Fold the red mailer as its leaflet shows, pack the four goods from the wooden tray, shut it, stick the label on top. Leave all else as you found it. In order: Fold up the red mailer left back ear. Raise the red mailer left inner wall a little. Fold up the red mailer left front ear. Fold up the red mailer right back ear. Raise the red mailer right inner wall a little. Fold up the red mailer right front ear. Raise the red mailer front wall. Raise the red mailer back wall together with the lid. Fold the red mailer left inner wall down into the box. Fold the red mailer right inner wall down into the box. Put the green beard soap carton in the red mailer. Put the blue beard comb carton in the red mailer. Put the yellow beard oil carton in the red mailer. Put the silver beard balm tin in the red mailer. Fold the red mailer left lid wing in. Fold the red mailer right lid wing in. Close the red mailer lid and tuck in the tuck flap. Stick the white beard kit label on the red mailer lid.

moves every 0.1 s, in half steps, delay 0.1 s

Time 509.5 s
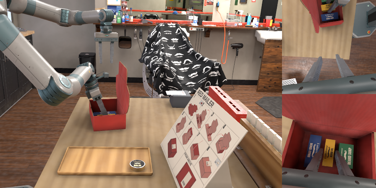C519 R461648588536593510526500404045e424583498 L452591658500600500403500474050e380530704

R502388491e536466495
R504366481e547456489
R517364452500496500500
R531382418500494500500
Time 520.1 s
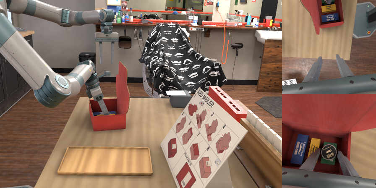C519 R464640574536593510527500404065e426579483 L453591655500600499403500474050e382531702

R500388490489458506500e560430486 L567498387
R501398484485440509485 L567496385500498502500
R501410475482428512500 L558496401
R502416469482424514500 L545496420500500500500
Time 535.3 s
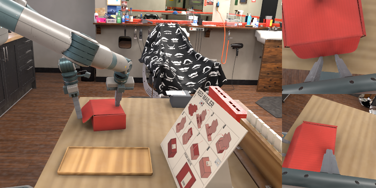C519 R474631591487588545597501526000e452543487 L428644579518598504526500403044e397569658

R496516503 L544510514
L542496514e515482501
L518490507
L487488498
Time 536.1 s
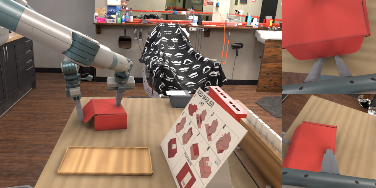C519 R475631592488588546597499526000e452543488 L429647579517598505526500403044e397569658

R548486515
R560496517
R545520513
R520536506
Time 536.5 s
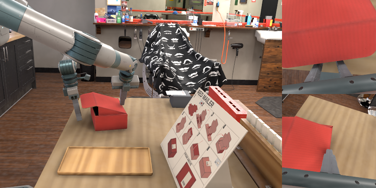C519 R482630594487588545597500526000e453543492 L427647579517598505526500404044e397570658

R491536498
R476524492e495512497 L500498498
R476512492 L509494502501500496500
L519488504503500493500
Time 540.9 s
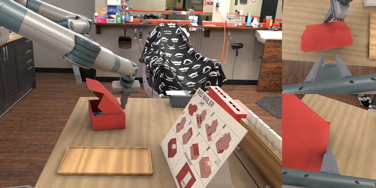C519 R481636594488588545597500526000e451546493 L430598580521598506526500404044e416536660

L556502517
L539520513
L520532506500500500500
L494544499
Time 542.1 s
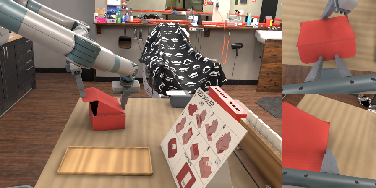C519 R481636594488588545597500526000e451546493 L432618580520598506527500404044e411546660

L509588504
L520568508
L526544509
L522522508
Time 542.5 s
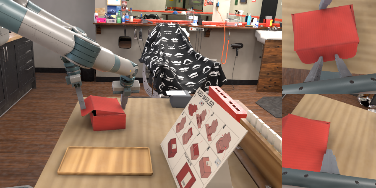C519 R482636594488588545597500526000e451546493 L432633580520598506526500404044e407555659

hold
hold
hold
hold
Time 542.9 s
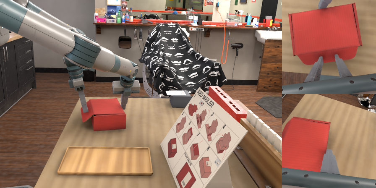C519 R482636594488588545597500526000e451546493 L435636581520598505526500404044e406556659

L493514497496500513500
L485530497493500528500
L485540497490500541500
L487548498487500547500
L496548499487498545500
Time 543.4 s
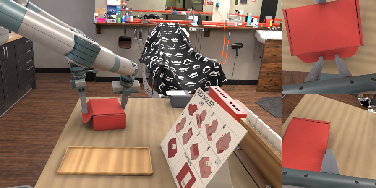C519 R482636594488588545597500526000e452546493 L434638581509600503526500404044e406557659

L504540501487498539500
L502532502492498524500
L496528501e500508488
L498520500
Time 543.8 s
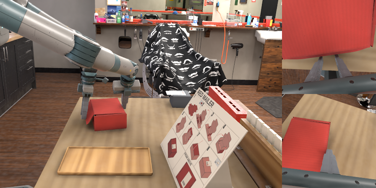C519 R482636594489588546597499525000e452546493 L432645580484599496526500403044e406559657

hold
L500506502
hold
hold
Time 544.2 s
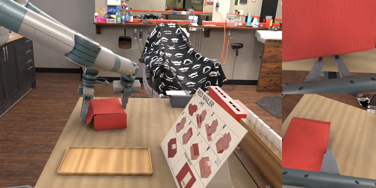C519 R482636594489588546597499525000e452546493 L431648580483598495526500404044e405560656

hold
L505482503503500493500
L509464502504500489500
L513442504504500487500
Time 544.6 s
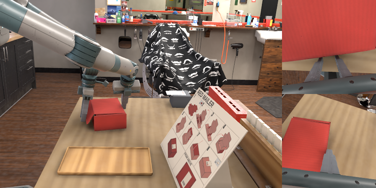C519 R482636594489588545597499525000e452546493 L431648580484599496526500404044e405560656

L517430503502500489500
L521426504
L525426505500500500500
L532430508499500504500
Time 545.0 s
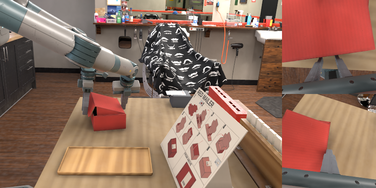C519 R482636594488588545597500526000e451546493 L434638581489599497526500404044e407555659

L538436509497500507500
L543452512498500502500e522462498
L547466513501498496500
L547482513502500491500
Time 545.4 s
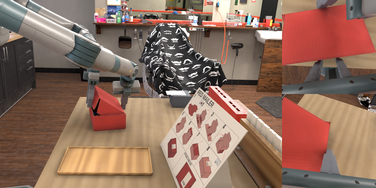C519 R482636594488588545597500526000e451546493 L440629582486599496526500404044e410550659

L545494511504500489500
L534508509502500489500
L519520504502500489500
L509536504
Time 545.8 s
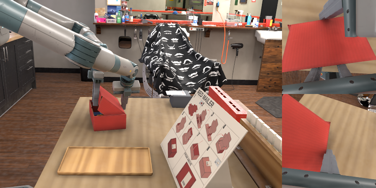C519 R482636594489588545597499525000e451546493 L447628584491600498526500404044e412547659

L503546504503500493500
L501536504
L500522502
R490496500500498502500
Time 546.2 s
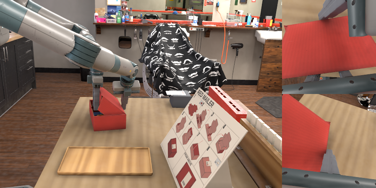C519 R482636594489588545597499525000e451546493 L447635584496600499526500403044e410550658

hold
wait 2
R504490501 L492500502498500502500
R514476499500500502500 L488498500
R520444488498500500500 L488498500498502502500
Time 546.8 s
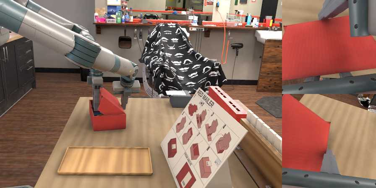C519 R482636594488588545597499526000e451546493 L447635584496600499526500403044e410551658

R517412470
R502390447496500499500e521432439
R486386427496500499500e514426416 L496498499
R458404410494500499500e503436400
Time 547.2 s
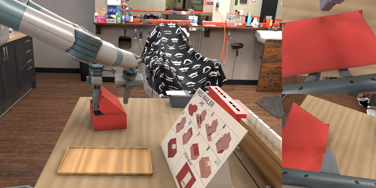C519 R485625590488589544597500526000e454540488 L446635584495600499526500403044e410551658

R434430405e491450392
R418470414496500501500
R416502435496500501500 L498498500502500498500
R429524461 L498500500506500487500
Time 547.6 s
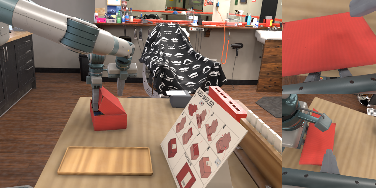C519 R477612576490590542597499525000e453530471 L446635584495600499526500403044e410551659

R449528481 L500500502509500472500
R466530491 L503500504510500459500e494502509
R472530493 L505498503511500455500
R475534495 L507496503511500453500
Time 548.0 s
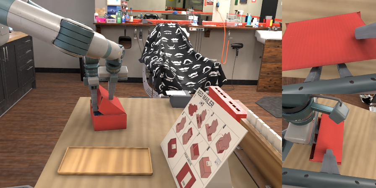C519 R468616570490591541597499525000e451531465 L446636584508600503526501403044e409552659

R476534494 L504492501511500455500
R483528495 L496476499508500466500
R487522498 L480458494504500479500
R491518498 L457446488
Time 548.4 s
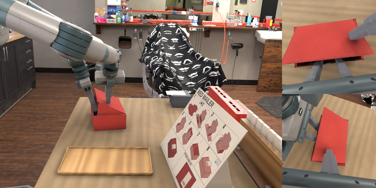C519 R465620570489590541597500525000e449534464 L447635585532594509526501403044e408554659

R492518500 L436444484e506492499
R492524500 L421438481e507492493
R489532498 L416434480e510492488
R492538500 L436448484e508494488
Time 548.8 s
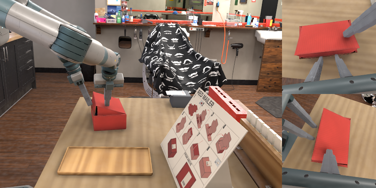C519 R463624569489591541597500525000e449536464 L439626582536593509526500403044e408553659

R494538499
R496532501
R498528500
R498518500
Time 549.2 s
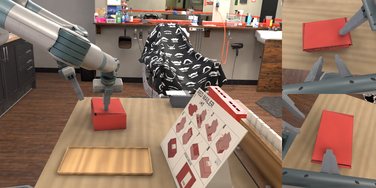C519 R462630569489590541597500526000e448539465 L431620580536593510526500403044e409552658

hold
hold
hold
R500474490495500497500 L512500528500500500488
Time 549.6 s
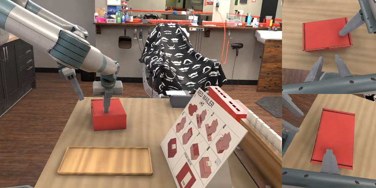C519 R462632569489591541597500525000e448540465 L431620580536593510526500403044e409552658

R499448486489500496500 L528500560502502498500
R484420503483500495500e528442519 L546502599509510496500
R462410536478498494500 L557502623521522492500e481442587
R441422573476498494500 L566502640535538489500e486428582
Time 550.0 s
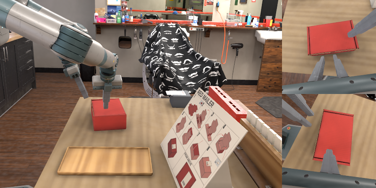C519 R462624568491593536597500525000e449536465 L436620590537592511523503403032e407550665

R430440598474500493500 L572500647544548485500e486424574
R423458607475500495500 L574498646550554484500e485426568
R426466608476500494500 L574498646551556482500e480430565
R435470592480500494500 L575496644551556482500e474438562
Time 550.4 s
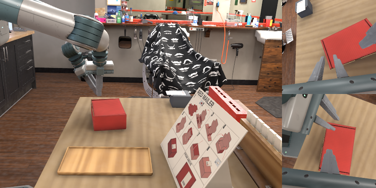C519 R451615583494597522597500526000e456529483 L448621614549585521498525403032e405538677

R445476574485500495500 L575496642551556482500e471440559
R466484545 L574496638552556484500e459456561
R482492522496500499500 L574496636552556484500e442478567
L574496636554556483500e426500570
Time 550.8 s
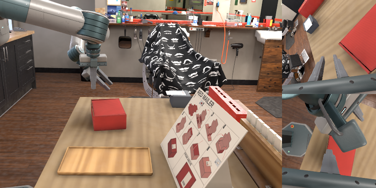C519 R443611595497599514597500526000e458526503 L461620637565572525472553420032e400528688

L573496634553556481500e416512570
L573496634553556481500e417512563
L571496635551556482500e416514557
L571496633551558482500e428510547
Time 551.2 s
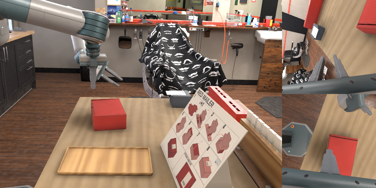C519 R443611596496599513597500526000e458526505 L474620659579558522458576451032e387528699

L571496631551556482500e445508533
L570498629544548485500e460508522
L568500625535538489500e474512511
L557500613521524494500e486516503
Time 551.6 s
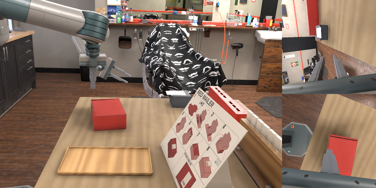C519 R443611596496599513597500526000e458526505 L486620681589545511456589487032e377529706

L545500591511512496500e495518497
L526500558e503514493
Le503510495
hold
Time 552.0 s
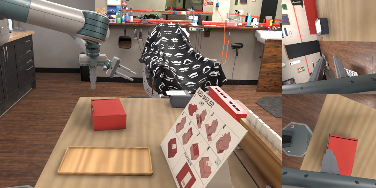C519 R443611596496599513597500526000e458526505 L493621696590542507458591497032e374531707

hold
hold
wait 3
R499498496 L501496494
L501494494
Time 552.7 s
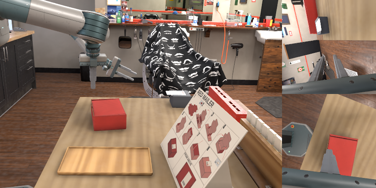C519 R443611596496599513597500526000e458526505 L494621697590542507458591497032e374531707

hold
hold
hold
hold
B504493499
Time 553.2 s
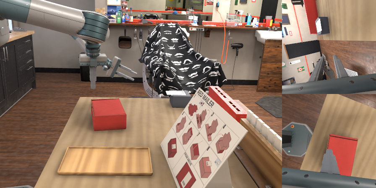C519 R443611595496599513597500526000e458526504 L494620696590542507458591497032e375531707

B511482498
B519468497
B524458495
B528450494
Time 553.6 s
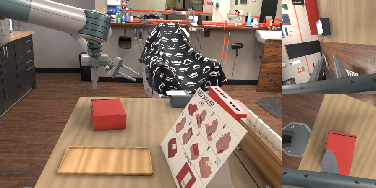C519 R448611590497599513597500525000e464526498 L499620691591542506458591497032e381531701

B531447493
B531448494
B527453495
B522461496
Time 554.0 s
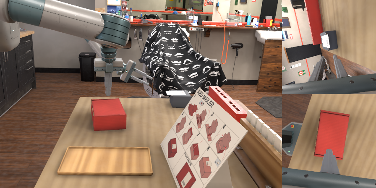C519 R467611568497599514597500523000e480526477 L521620668591542505458591498032e401531682

B516472496
B509485497
hold
hold
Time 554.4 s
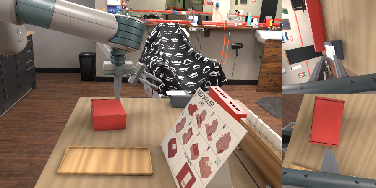C519 R477611556497599514597500523000e490526466 L532620655591542504458591499032e412531671

hold
R500500500
hold
hold
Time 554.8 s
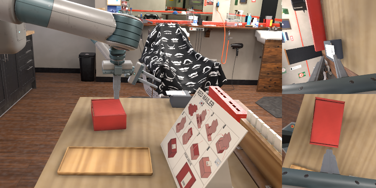C519 R476611558497599513597500523000e489526466 L531620657591542504458591498032e412531671

hold
hold
hold
hold
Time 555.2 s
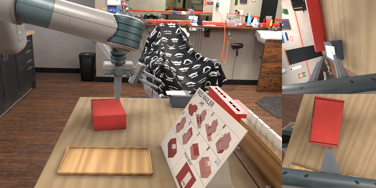C519 R477611557497599514597500522000e489526466 L532620656591542504458591498032e413531671

hold
hold
R499498494500498500500 L508518498
R498498492 L514538499
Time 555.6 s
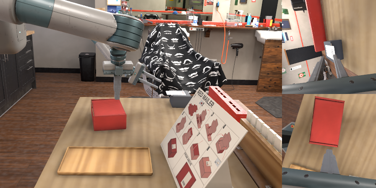C519 R477611557497599514597500522000e489526466 L531620656591542504458591498032e413531671

L520556500500498500500
R499498494 L520556500
L514540499
hold
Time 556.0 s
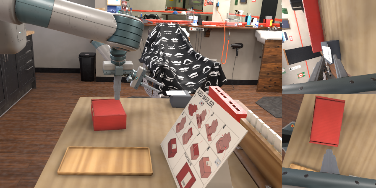C519 R477611557497599513597500523000e489526465 L535628657591542504458591498032e415538667

hold
hold
hold
hold
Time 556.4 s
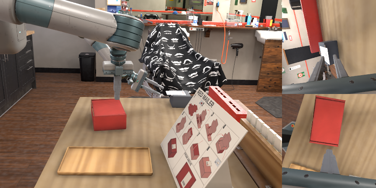C519 R477611557497599513597500523000e489526465 L535631657591542505458591498032e416541665

L523500504
L546502507500502500500e534522465
L561504508e544528453
L558502507
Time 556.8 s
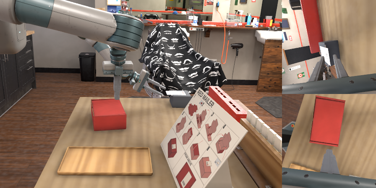C519 R477611557497599513597500523000e489526465 L540632658591542504458591498032e418542663

L537500503
L518498498
hold
hold
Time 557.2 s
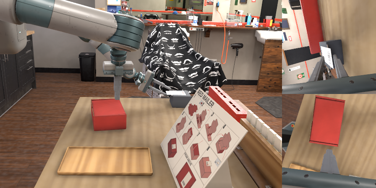C519 R477611557497599513597500523000e489526465 L546632659591542504458591498032e422545658

hold
L497496496502500500468
hold
hold
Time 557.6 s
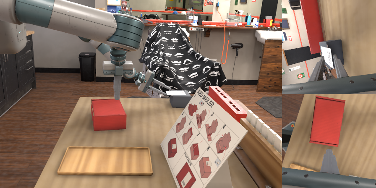C519 R477611557497599513597500523000e489526465 L546632658591542504458591498019e423545658

hold
hold
hold
hold
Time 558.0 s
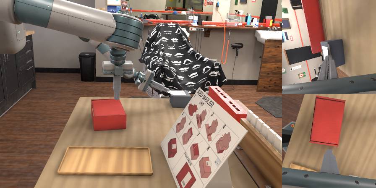C519 R477611556497599513597500523000e489526465 L546631659591541504459591498000e422545658

hold
L504492497
L505478497
L509462496
L514446497
